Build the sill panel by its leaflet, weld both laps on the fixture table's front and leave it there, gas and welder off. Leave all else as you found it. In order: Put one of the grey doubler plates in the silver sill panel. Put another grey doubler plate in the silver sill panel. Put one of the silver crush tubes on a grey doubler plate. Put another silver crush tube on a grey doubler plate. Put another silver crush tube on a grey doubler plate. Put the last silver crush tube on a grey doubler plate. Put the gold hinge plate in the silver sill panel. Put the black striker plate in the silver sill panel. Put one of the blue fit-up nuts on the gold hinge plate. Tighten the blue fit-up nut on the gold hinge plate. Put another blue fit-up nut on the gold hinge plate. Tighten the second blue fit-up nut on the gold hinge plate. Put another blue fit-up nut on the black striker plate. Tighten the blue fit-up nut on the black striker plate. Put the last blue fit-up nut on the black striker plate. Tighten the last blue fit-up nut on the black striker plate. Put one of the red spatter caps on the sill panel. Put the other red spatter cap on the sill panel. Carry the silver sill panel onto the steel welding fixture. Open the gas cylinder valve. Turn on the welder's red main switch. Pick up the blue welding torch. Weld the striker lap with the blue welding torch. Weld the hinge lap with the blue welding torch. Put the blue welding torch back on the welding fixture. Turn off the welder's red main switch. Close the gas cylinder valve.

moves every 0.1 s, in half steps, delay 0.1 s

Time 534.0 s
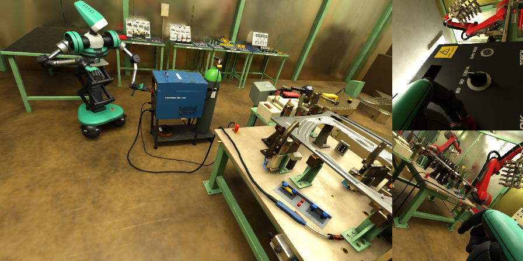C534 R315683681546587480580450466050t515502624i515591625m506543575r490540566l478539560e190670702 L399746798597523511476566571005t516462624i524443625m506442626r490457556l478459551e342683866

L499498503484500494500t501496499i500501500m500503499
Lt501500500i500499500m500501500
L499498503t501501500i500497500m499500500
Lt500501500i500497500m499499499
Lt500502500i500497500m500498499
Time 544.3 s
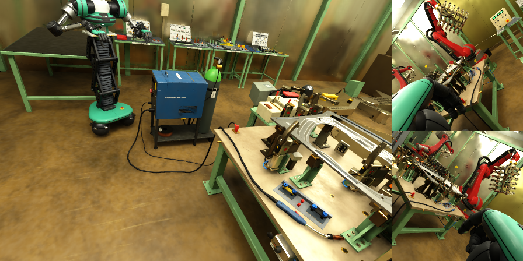C534 R332611696544587477577450460050t515502624i515591625m506543575r490540566l478539560e212604734 L398611776531586460447550568022t515472625i524435625m506434625r490460566l479461560e355614890

B521568479
B520565480
B518560481
B516554483
B513546486
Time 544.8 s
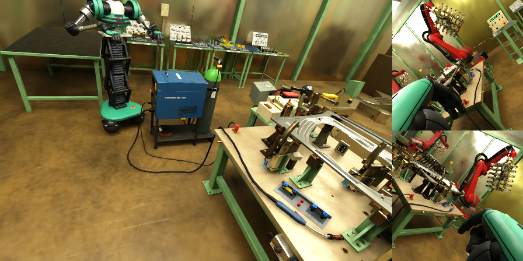C534 R353611712542587474574450455050t515502624i515591625m506543575r490540566l478539560e235604757 L424611787528586458452550572022t515472625i524435625m506434625r490460566l479461560e389613903

B510536489
B507525492
B504513496
L491496494502500499500 B501506497
B499506494
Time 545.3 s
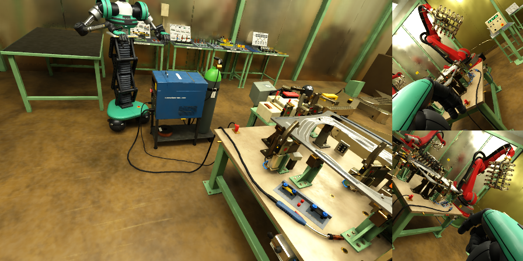C534 R363611719541587472573450452050t515502624i515591625m506543575r490540566l478539560e246604768 L437612791526586457454550573022t515472625i524435625m506434625r490460566l479461560e405613908

B498512487
B497519481
B496526474
B496533468
B496538462
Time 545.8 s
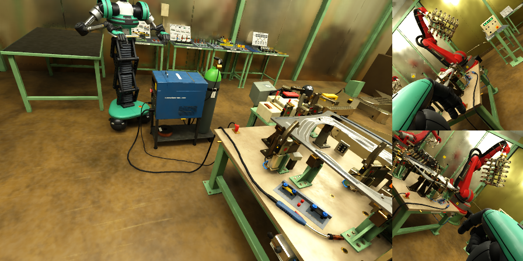C534 R359611721540587471570450448050t515502624i515591625m506543575r490540566l478539560e246604777 L436611789525587456458550576022t515472625i524435625m506434625r490460566l479461560e412613909

L501500502 B495542457
B494546452
B494550448
B494554445
R505498504 B494557443
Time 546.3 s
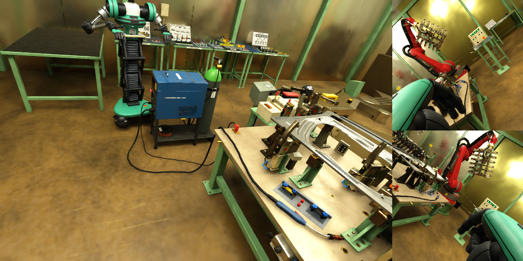C534 R351611732535587465561450438050t515502624i515591625m506543575r490540566l478539560e249604805 L439611788518587453470550581022t515472625i524435625m506434625r490460566l479461560e433613910

B494558442
B494558441
B494558441
B494558442
B494556444
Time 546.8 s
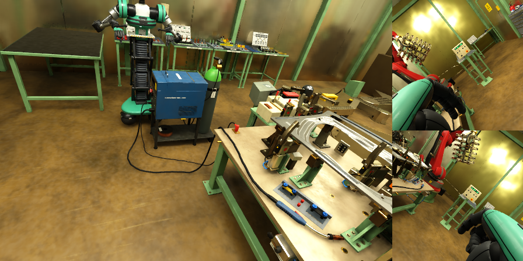C534 R346611749527587458547450427050t515502624i515591625m506543575r490540566l478539560e259604841 L442611786508587450487550586022t515472625i524435625m506434625r490460566l479461560e461613906

B494553446
B494549449
B494546454
B495541459
B496536464
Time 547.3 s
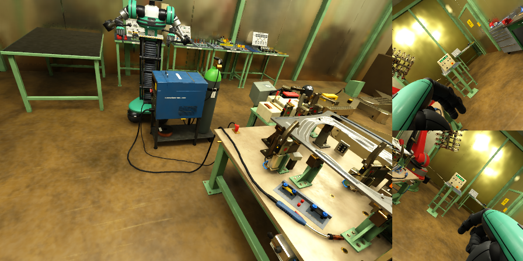C534 R343611765519587454533450420050t515502624i515591625m506543575r490540566l478539560e275604871 L445611784498587450503550586022t515472625i524435625m506434625r490460566l479461560e485613898

B496529469
B496524476
B498517483
B499511490
hold
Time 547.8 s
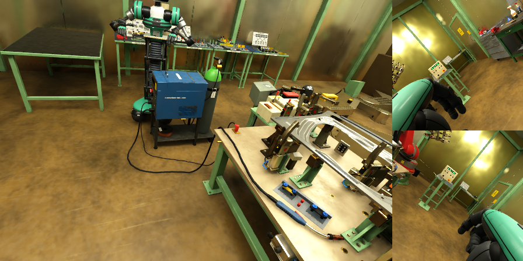C534 R343611774514587452525450417050t515502624i515591625m506543575r490540566l478539560e285604886 L446611782493587450512550586022t515472625i524435625m506434625r490460566l479461560e497613892

hold
hold
hold
hold
hold
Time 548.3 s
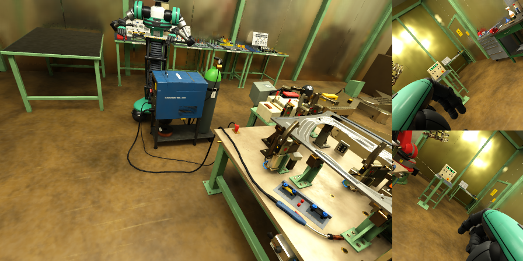C534 R342611774514587452525450417050t515502624i515591625m506543575r490540566l478539560e286604887 L445611782493587450512550586022t515472625i524435625m506434625r490460566l479461560e498613892

L504498499
L521492488499494498500
L560476467495480496500
L618452446491460497500
L679428434486440497500e492494469
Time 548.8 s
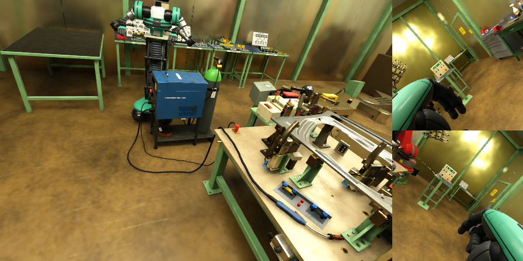C534 R342611774514587452525450417050t515502624i515591625m506543575r490540566l478539560e286604887 L451609779497586449508551586022t515472625i524435625m506434625r490460566l479461560e498613891

L740410439483422499500e489490462
L789400465482404502500e486486454
L821400511483392511500e487478448
L829420563484382523500e485474445
L815456613487378530500e486470442
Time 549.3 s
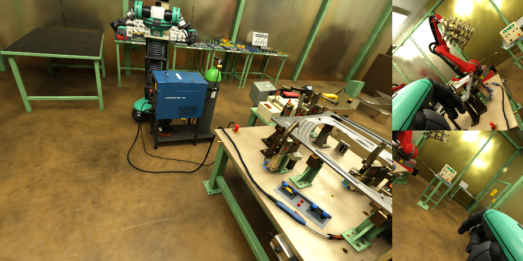C534 R342611774514587452525450417050t515502624i515591625m506543575r490540566l478539560e286604887 L521586770535580451445560559022t515472625i524435625m506434625r490460566l479461560e495608878

L775502651490378540500e484468443
L721550670496384548500e485464445
L656586670501392552500e486462449
L594604653504402553500e486460454
L541606631505412552500e490460459
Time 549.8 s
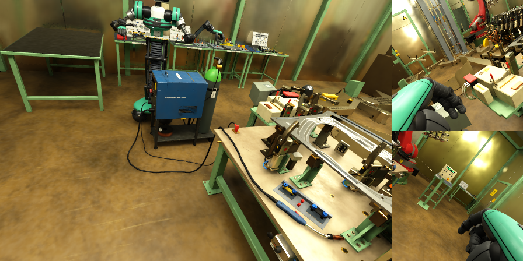C534 R343611774514587452525450417050t515502624i515591625m506543575r490540566l478539560e286604887 L576592804535592482407533486022t515472625i524435625m506434625r490460566l479461560e492601868

L505592605507422546500e494460466
L484574580507436539500e498466475
L476552554507450529500e500470481
L479532533506466520500e501476487
L487516516504482509500
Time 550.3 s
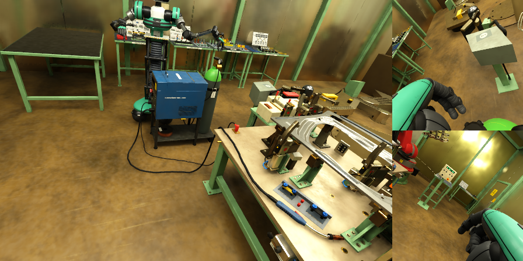C534 R342611774514587452525450417050t515502624i515591625m506543575r490540566l478539560e286604887 L578613829505600498426502433022t515472625i524435625m506434625r490460566l479461560e491593860

L494504506502492503500
L498500501
hold
hold
L499516503t500505500i500495500m500495500
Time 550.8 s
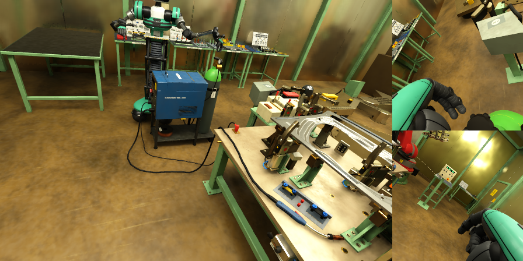C534 R342611774514587452525450417050t515502624i515591625m506543575r490540566l478539560e286604887 L576615831500600500432500427022t515472625i524435625m506434625r490460566l479461560e491591859

L498534501t500510500i500490500m500490500
L498548501t500515500i500485500m500485500
L500548500t500517500i500483500m500483500
L500548500t500518500i500483500m500483500
L500548500t500515500i500486500m500486500
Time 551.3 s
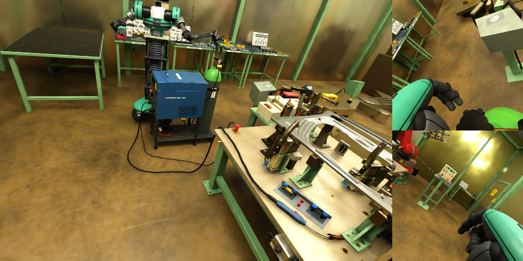C534 R342611774514587452525450417050t515502624i515591625m506543575r490540566l478539560e286604887 L576624832500600500432500427059t515490625i524416625m506416625r490460566l479461560e490594861

L498546501
L498542501
L500526500
L500510500
hold
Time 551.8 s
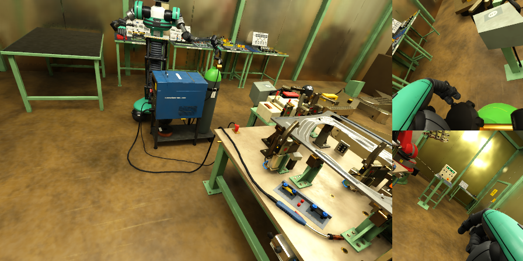C534 R342611774514587452525450417050t515502624i515591625m506543575r490540566l478539560e286604887 L576634832500600500432500427082t515502625i524405625m506405625r490460566l479461560e489598862

Lt500499500i500503500m500503500
Lt500497500i500505500m500505500
Li500505500m500505500
Lt500497500i500505500m500505500
Lt500498500i500505500m500505500
Lt500498500i500505500m500505500
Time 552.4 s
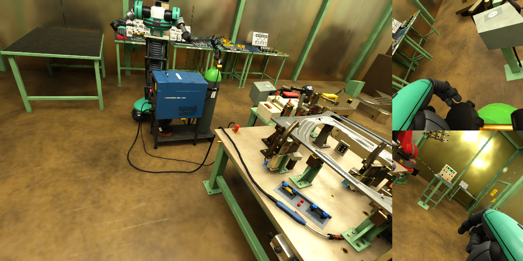C534 R342611774514587452525450417050t515502624i515591625m506543575r490540566l478539560e286604887 L576634832500600500432500427073t515499625i524411625m506411625r490460566l479461560e489598862

Lt500498499i500505500m500505500
Lt500498499i500505500m500505500
Lt500497500i500505500m500505500
Lt500494500i500505500m500505500
L500500500t500494500i499500500m500501500
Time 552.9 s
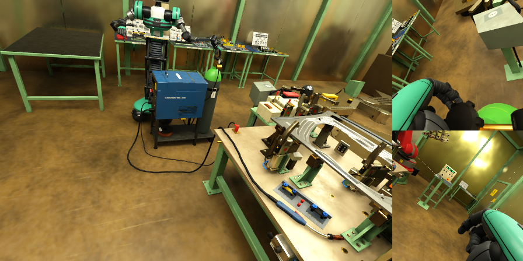C534 R342611774514587452525450417050t515502624i515591625m506543575r490540566l478539560e286604887 L576634832500600500432500427062t515495624i524419625m506418625r490460566l479461560e489598862

Lt500495500i500499500m500499500
Li500503500m500503499
Lt501489499i500508499m500508498r500499498l500500498
Lt501481498i499512498m500512497r500500497
Lt501479498i499512499m500512498r500500497l501500497
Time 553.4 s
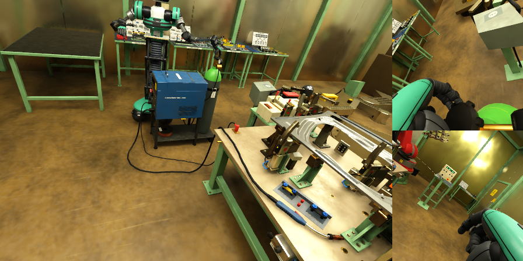C534 R342611774514587452525450417050t515502624i515591625m506543575r490540566l478539560e286604887 L576634832500600500432500427055t515490624i524420625m506420625r490460565l479461558e489598862

Lt502478497i499513498m500513497r500500497
Lr500500497l501499497
Lr500500497
Lr500500497l500500498
Lr500499497l500500498
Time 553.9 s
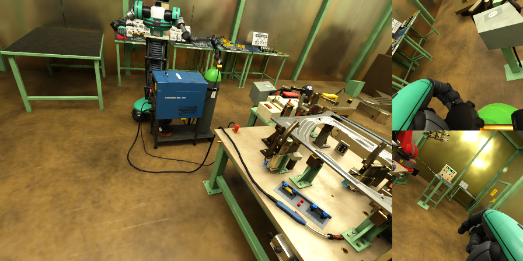C534 R342611774514587452525450417050t515502624i515591625m506543575r490540566l478539560e286604887 L576634832500600500432500427054t515490624i525421625m506421625r490460560l479460554e489598862

hold
L500498500500510500500
L500498500500524500500r500499498l500499499
L500498500500544500500
L501498497500564500500
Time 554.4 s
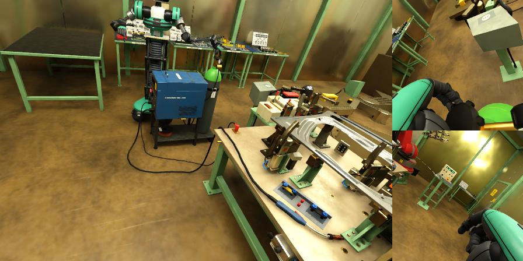C534 R342611774514587452525450417050t515502624i515591625m506543575r490540566l478539560e286604887 L576634832500600500425500434053t518490624i524421625m506422625r490459557l479460552e488600863

L501498497500578500500t497477497m500510498r499499499l500499499
L501498497500584500500
L499498498499584498500
L499498498499584498500
L499498498500584500500t495478497m501511498r500499500
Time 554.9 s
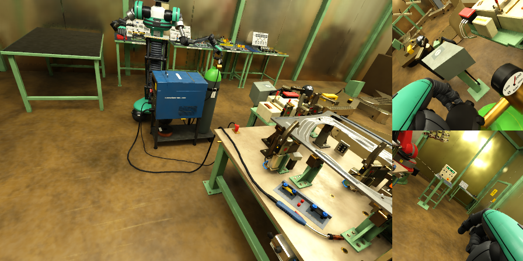C534 R343611774514587452525450417050t515502624i515591625m506543575r490540566l478539560e286604887 L576634832500600500400500494053t518490624i524421625m505422625r490458556l478458551e482612871

L500498500500584500500
L498498501500584500500
L498498501499584498500
L498498501500584500500
L498498501498584501500
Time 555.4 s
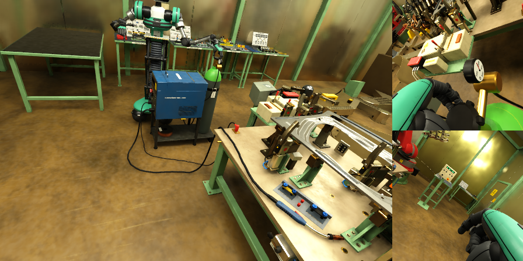C534 R343611774514587452525450417050t515502624i515591625m506543575r490540566l478539560e286604887 L576634832501600500421500561053t517490624i524421625m506422625r490457556l478458551e486616879

L498498501498584501500t495478497
L498498501498584501500
L498498501500584500500
L498498501501584502500
L498498504501574502500
